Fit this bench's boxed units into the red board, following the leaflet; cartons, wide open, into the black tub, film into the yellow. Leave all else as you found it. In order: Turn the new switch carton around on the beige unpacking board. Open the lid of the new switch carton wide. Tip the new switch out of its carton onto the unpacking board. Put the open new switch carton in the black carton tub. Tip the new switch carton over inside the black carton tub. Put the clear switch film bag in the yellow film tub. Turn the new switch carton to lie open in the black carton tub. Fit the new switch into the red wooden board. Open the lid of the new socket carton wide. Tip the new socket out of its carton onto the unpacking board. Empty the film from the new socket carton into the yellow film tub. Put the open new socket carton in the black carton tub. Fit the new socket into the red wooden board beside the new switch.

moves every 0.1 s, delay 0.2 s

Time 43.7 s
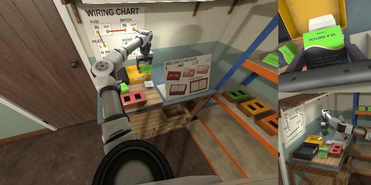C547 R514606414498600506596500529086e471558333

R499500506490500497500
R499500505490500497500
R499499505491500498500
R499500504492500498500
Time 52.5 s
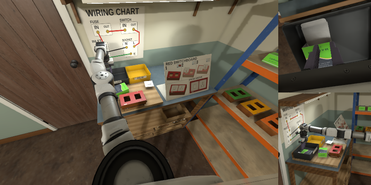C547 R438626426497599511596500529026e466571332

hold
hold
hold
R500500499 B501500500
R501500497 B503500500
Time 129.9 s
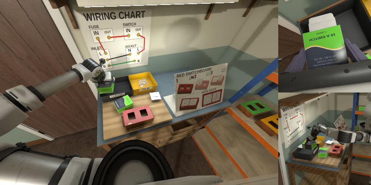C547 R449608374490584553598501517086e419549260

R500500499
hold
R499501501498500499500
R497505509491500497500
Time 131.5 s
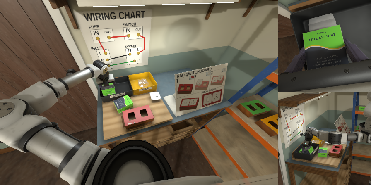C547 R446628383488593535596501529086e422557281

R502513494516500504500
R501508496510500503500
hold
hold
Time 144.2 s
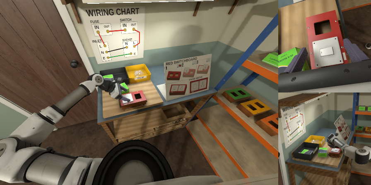C547 R487623358564574519529500404088e415580263

hold
R496502511498485506487
R491504521496471511500
R489503525494464513500
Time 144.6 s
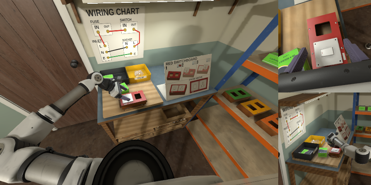C547 R486622360560576523536500407088e415576263

R488503524493464512500
R488503523492464511500e519444528
R488503522490463510500e516472533
R488503521488463509500e515490539
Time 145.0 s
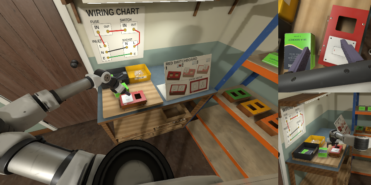C547 R482623368534587536572501431075e418558268

R489503521488463507500e514502541
R489502520487463505500e518499542
R490503518486463503500e522496542
R491503517485463502500
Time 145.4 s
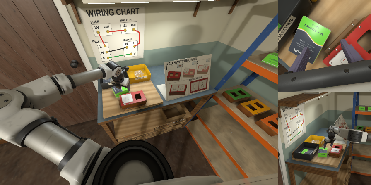C547 R477625377505595531597503476075e425551283

R493502517485463500500
R493501518486464498500
R494501516487466496500
R497501510492478497500
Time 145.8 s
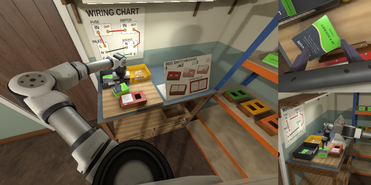C547 R473626384493599508596505527075e434549299

R499501504
hold
hold
R499508498500499500500
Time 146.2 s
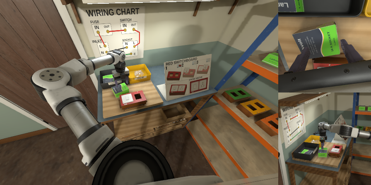C547 R472627387495600497586506551075e439551308

R497515496500498500500
R497516496
R499511498
R500508500
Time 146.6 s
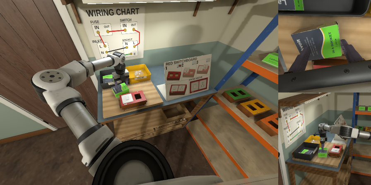C547 R471630386495600497585506552075e439553307

R500508500
R500508500
hold
hold
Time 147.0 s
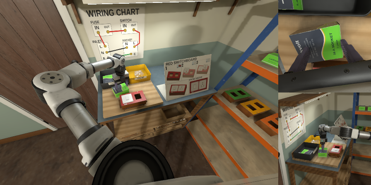C547 R471632387496600498585505552075e438554308

R499503499
R499499499
R500498500
R500497500
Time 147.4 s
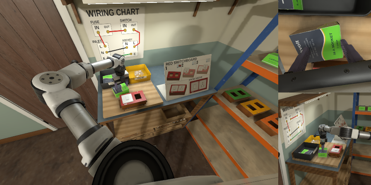C547 R471632386496600498585504552075e438554307

R501498500
R501500501
R501503501
R500505501
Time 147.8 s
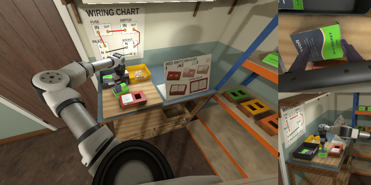C547 R471631386496600497585505552075e438553307

R500506500
R500507500
R500508500
hold
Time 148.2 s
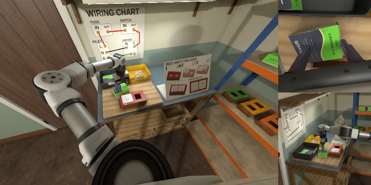C547 R472632387496600498585505552075e438554308

R499507499
hold
hold
R499507499499500501524
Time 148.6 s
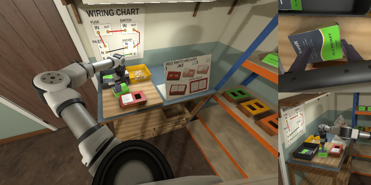C547 R472632387496600498585504552075e438554308

hold
hold
hold
R500507500
hold
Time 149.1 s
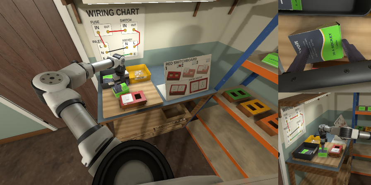C547 R471632387497600498585504552087e438554307

R501505501498500503500
R504505502497500504500
R505504503497500505500
R505504503497500505500
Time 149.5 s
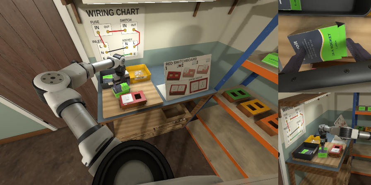C547 R472633387496600498585505552099e438554308

R504504503497500505500
R505503503498500505500
R505500503499500503500
R503495502500500500500
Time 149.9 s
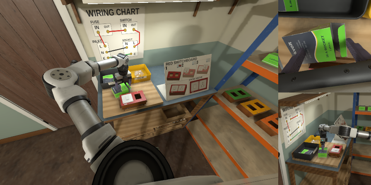C547 R474633388491599494585511552099e443554312

R495492497501500497500
R484492490502500496500
R482495489502500497500
R489498493
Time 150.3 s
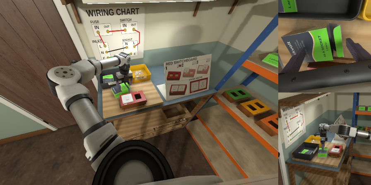C547 R475632388490599493585512552099e443553313

hold
hold
hold
R502502502
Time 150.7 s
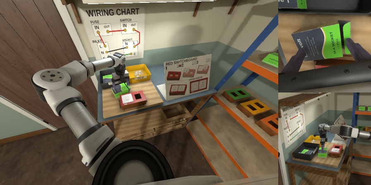C547 R470631385492600495585509552099e439552308

R504505503
R507506505499500503500
R509504505497500505500
R510502506495500507500
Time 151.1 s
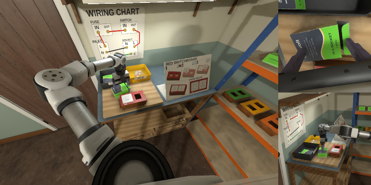C547 R471632386492600495585509552099e440553309

R510501506495500509500
R509502505494500511500
R509502505493500512500
R508504505493500512500
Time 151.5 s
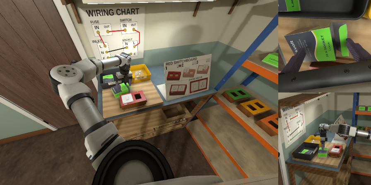C547 R474633388483598489584520551099e447553316

R508505505493500512500
R506507504494500511500
R505508503494500510500
R503506501
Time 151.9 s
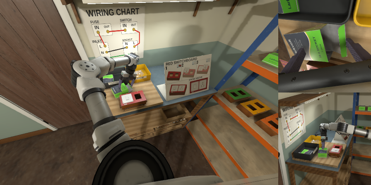C547 R478634390467592480579539548099e458554325

hold
hold
hold
hold
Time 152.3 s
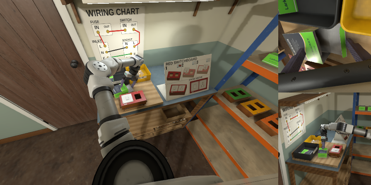C547 R479637391459588475575548545099e464557329

R499490500501500498500
R497481499502500497500
R491479495503500496500
R486485492502500497500
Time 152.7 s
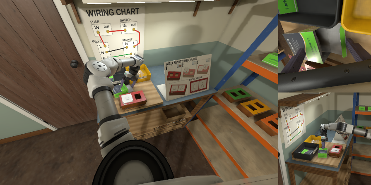C547 R479635391460588475575547546099e464556329

R486497492
R491508494499500502500
R500512499498500504500
R507509504497500504500
